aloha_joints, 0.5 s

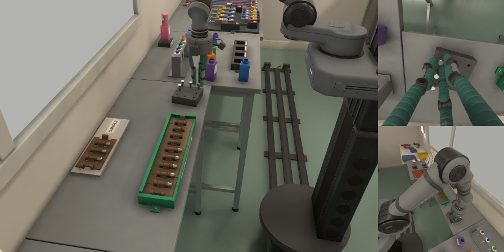R joints 11 -8 42 114 -7 28 -61, 555 -47 68, -1 0 -100, -77 63 1, 19. Torso joints 847. Base. Camera 380 1144 721, 14 -79 -59, -98 -18 0
[0.188, -0.138, 0.735, 1.997, -0.124, 0.482, -1.057, 0.15, 0.847, 0.000, 0.000, 0.000]

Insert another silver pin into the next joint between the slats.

[0.188, -0.138, 0.744, 1.998, -0.121, 0.471, -1.055, 0.00, 0.847, 0.000, 0.000, 0.000]
